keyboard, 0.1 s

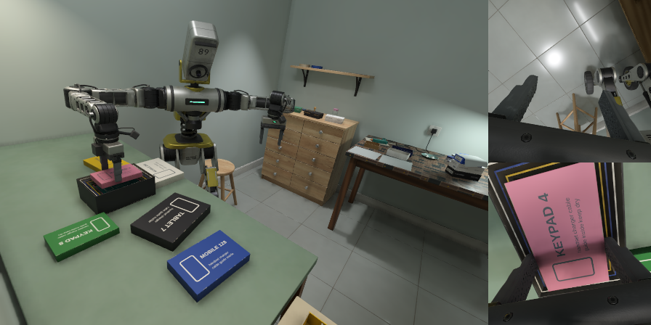R -417 420 725, -3 100 1, 78 3 -62, 85. L 168 364 1072, 0 100 0, -100 0 -5, 79. Base. Camera 526, 5 41 91, 99 -11 0

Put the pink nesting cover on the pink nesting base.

R> f4 x1
